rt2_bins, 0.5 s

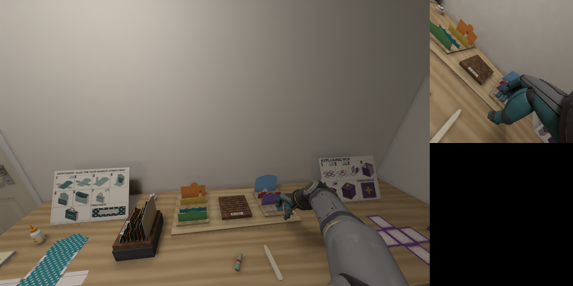R 426 -167 267, 1 1 -100, 100 1 1, 31, tips 13 17 105, 18 60 106, 3 60 105. Base. Camera 31 149 744, 92 -10 -38, -11 -99 0

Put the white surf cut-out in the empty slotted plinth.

0 192 87 73 129 124 129 182 128 129 128 128 125 128 128 126 128 128 128 128
